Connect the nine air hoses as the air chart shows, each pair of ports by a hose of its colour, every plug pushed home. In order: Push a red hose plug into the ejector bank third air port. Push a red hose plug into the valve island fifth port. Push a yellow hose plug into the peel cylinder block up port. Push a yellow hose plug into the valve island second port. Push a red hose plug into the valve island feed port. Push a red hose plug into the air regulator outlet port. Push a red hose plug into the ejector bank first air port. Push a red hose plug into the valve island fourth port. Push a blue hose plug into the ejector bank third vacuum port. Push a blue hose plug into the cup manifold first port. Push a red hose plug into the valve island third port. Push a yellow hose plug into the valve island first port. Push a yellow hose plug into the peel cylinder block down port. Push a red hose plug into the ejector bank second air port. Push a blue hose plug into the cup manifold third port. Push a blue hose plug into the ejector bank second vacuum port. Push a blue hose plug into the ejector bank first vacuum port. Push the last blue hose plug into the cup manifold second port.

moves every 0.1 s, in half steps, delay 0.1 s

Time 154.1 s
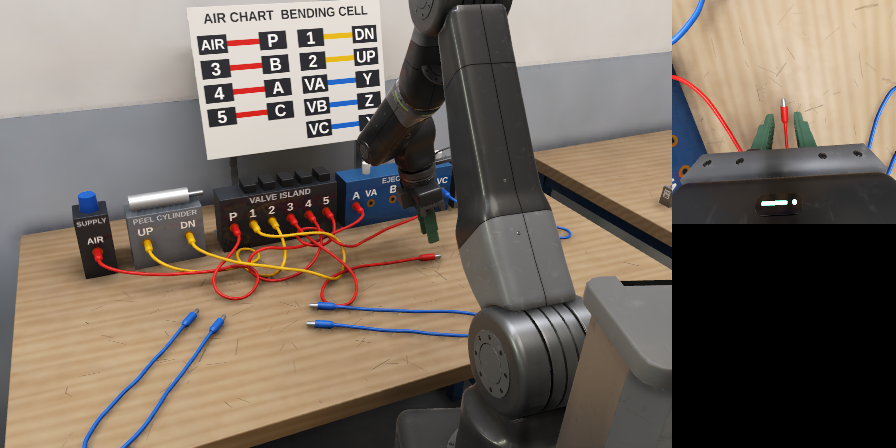C529 R550650507526596506523500403027e538527439

R500524498
R498550498500502502500
R498558498
R500550498502502500472
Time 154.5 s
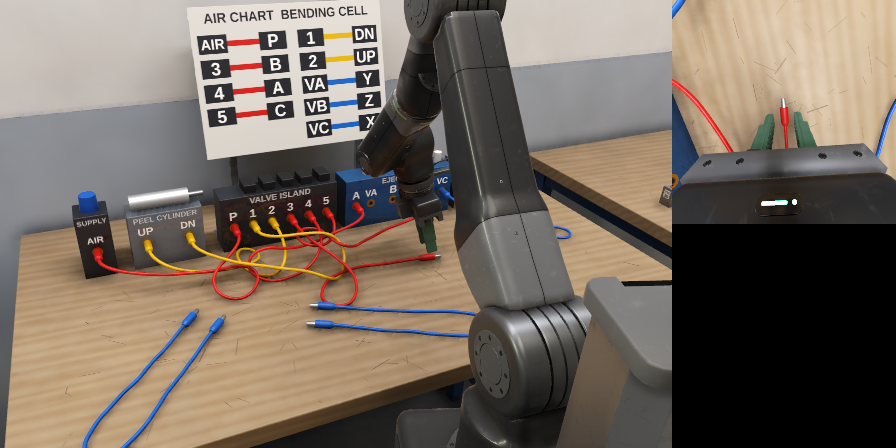C529 R550660507525597506522500403027e537531444

R499530496
hold
hold
R502498500
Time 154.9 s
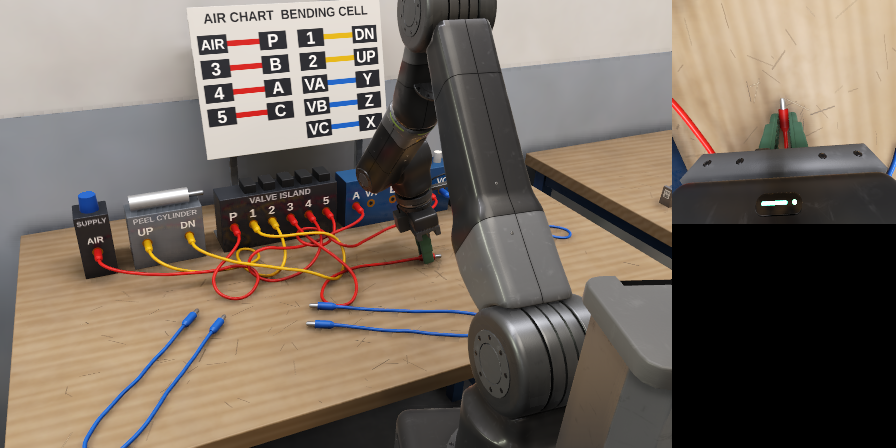C529 R549662506525597506522500402012e536533446

hold
hold
R500496498
R500492498500498502500
R500476498500494500500
